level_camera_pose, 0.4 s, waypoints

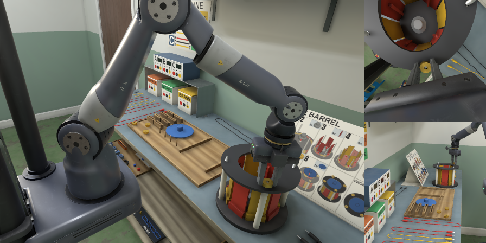R 247 413 487, 0 100 0, 100 0 -7, 27. Base. Camera 605, 2 45 89, 100 -4 0
R562603372500600500600500493027 B500500500

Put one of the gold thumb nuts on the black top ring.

R563603371500600500552500415000
